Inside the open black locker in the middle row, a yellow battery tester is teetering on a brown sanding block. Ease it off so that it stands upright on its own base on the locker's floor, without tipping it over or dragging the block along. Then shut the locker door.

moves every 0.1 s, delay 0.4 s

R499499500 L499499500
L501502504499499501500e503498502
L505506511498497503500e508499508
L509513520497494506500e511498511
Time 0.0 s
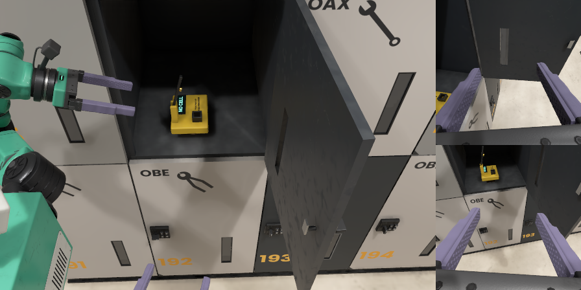C549 R485658316515542590597510480080e450687223 L458642403592536515521488403080e367679413

L513521527496492509500e510495510
L515528531496489510500e503493505
R499500499 L514533532497487510500e499491501
L511536532498486510500e498490500
L510537531499485509500
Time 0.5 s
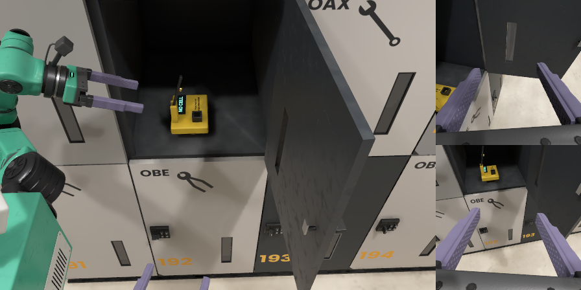C549 R485658317515542590597510480080e450687223 L462648411587545520529485405080e371678417

L509536530499484508500
L508536529500484507500
L508535528501483505500
L507534527501483504500
L506532526501483504500
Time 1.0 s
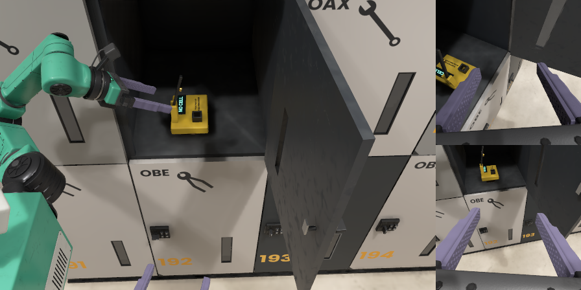C549 R485658316515542590597510480080e449687223 L469666427572559536552488416080e370674417

L506531526501483503500
L507531525501483502500
L507531524501483502500
L507530523501482502500
L507530523501482502500
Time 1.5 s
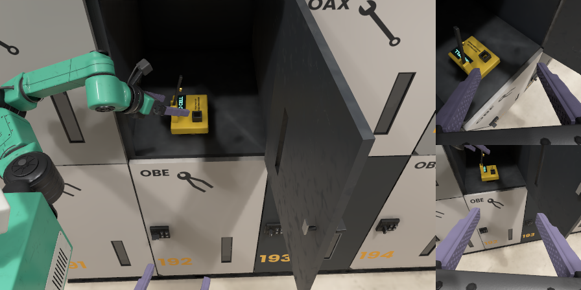C549 R485658316515542590597510480080e449687223 L475687444549565557579495438080e376664422

L508530522501483501500
L508530521501483501500
L508529519501483501500
L509527517501485500500
L508521514501488500500
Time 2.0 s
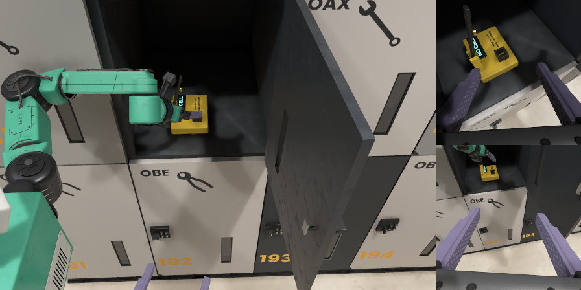C549 R486658316515542590597510479080e449687223 L479702456528566570593499464080e389662428

L505515509500491500500
L502508505500495500500
hold
hold
hold
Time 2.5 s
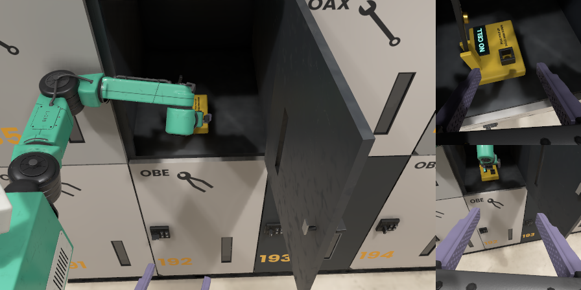C549 R486658317515542590597510480080e449687223 L484717466506566575600500492080e410665432

hold
L500500499
L500501500500499500494
L499505505501498499500
L499510511503497499484
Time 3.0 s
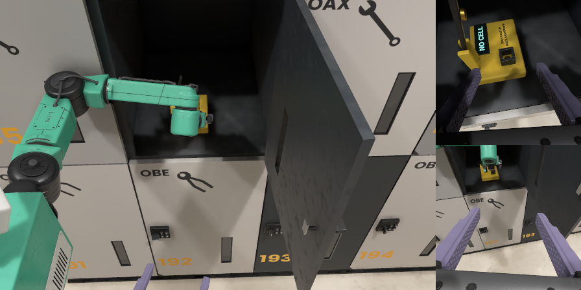C549 R485658316515542590597510480080e449687223 L484718466505565575600500493080e411665432

L500515516504496500500
L500518519503495500495
L500517520503495500500
L499516518503497499500
L499513516502499499500
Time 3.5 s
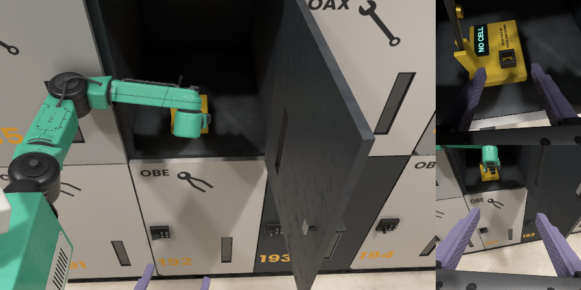C549 R485658316515542590597510480080e449687223 L485722470503563577600500497064e412666432

L498511514
L498509512500500500500
L498506510
L499503505
hold
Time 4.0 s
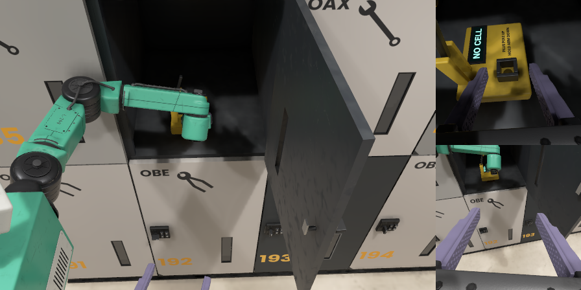C549 R486658317515542590597510480080e449687223 L485731480498560580600500503059e418669431

hold
L499498498500500500460
L499498499500500500460
L499499499500500499460
L499499499500500499460
L499499499500500500468
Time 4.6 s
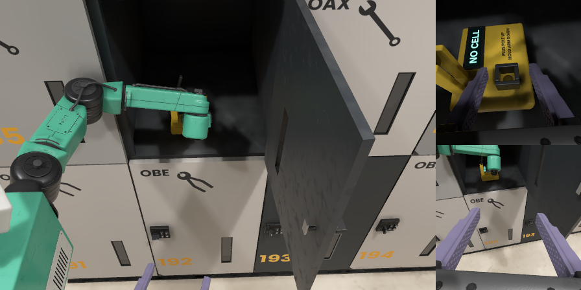C549 R486658317515542590597510480080e449687223 L485734484497560580600500503059e419670431

hold
hold
L499496499
L499493499
L499488499
L498485499
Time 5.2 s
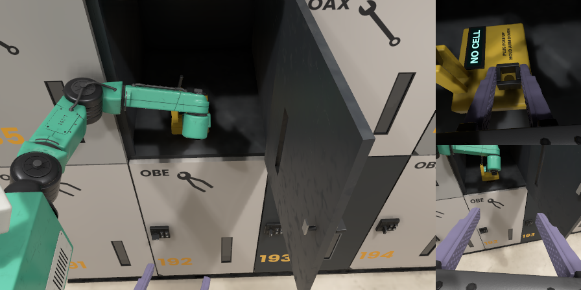C549 R485658317515542590597510480080e449687223 L485734484497560580600500503032e419670431

L498488498
hold
L499496498
hold
L501497499
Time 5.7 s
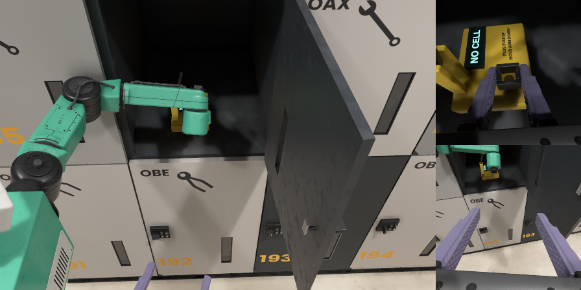C549 R486658317515542590597510480080e449687223 L485731484498561579600500503032e418669431

L508497499502500501500
L517497498
L526498498
L531498499
L532497499e532503489
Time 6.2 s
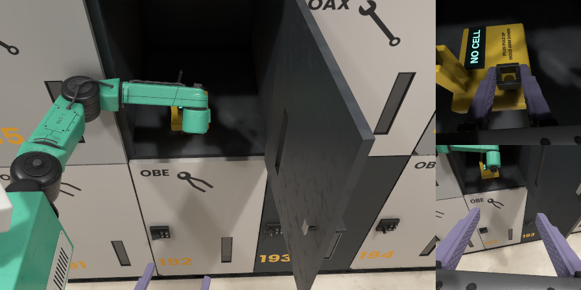C549 R486658317515542590597510480080e449687223 L486729484498561580600500503032e420669431

L530497499
L529495499
L526498499
L522503499
L517509499
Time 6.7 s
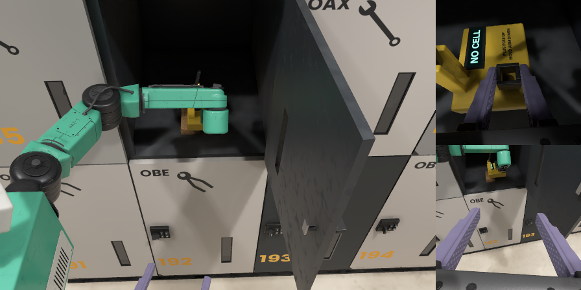C549 R486658317515542590597510479080e449687223 L500730485497560580600500504032e432672427

L509513498
L501514498
L498513498
L497511498
L497509498
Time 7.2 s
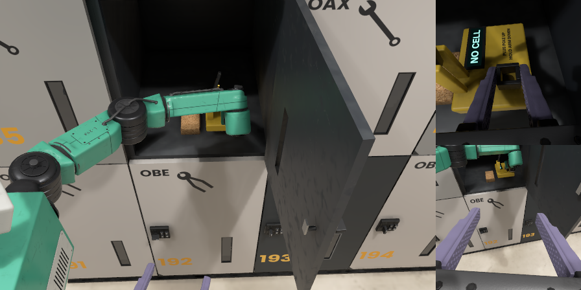C549 R486658317515542590597510479080e449687223 L514733485497560580600500504032e450676416

L498506498
hold
hold
hold
hold
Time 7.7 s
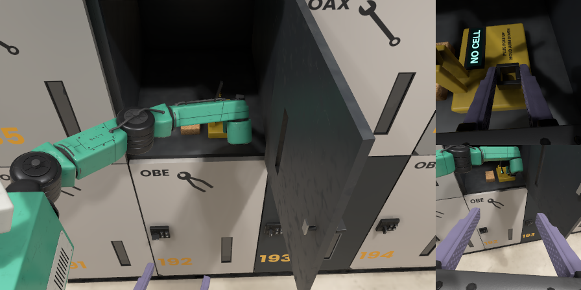C549 R485658317515542590597510480080e449687223 L514741485497560580600500503032e452679413

L498501500500500500526
hold
hold
L499500500
R501499500500500499494 L499497498
R509499500500500497500 L499492491
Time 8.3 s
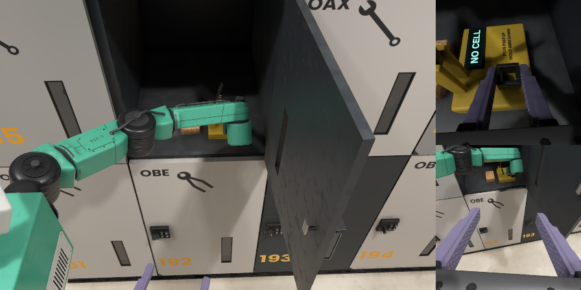C549 R485658316515542590597510480080e449687223 L514741485497560580600500503032e452679413

R519500500500500494481 L499487482
R533500500500500490500 L499486473
R544500501499500487486 L498486466499501499500
R550500502499500486500 L493485464497504498500
R553500502499500485486 L485482465495508497500
